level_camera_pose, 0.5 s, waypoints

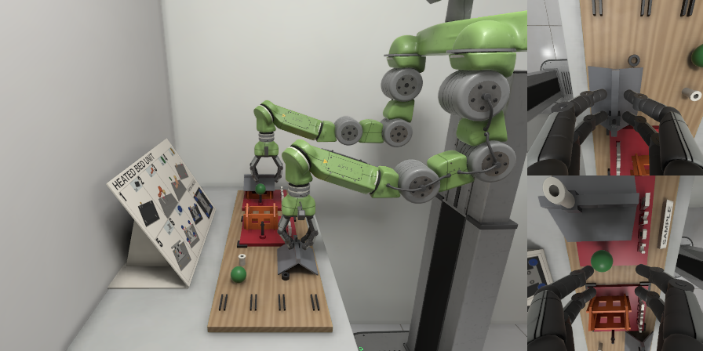R 9 426 1211, 0 100 0, 100 0 -1, 59, tips 18 -38 147, 18 37 147, -18 38 147, -18 -38 147. L 93 486 820, 0 100 0, -100 0 3, 23, tips 18 19 146, 18 -19 147, -18 -19 147, -18 19 147. Base. Camera 582, 0 33 95, 100 1 0
R502607553500600500600500499059t500500500i500500500m500500500r500500500 L523621455500600500400500503023t500500500i500500500m500500500r500500500 B500500500

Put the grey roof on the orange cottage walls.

R502607553500600500600500499060 L523628455500600500400500503014t500496500i500505500m500506500r500495500
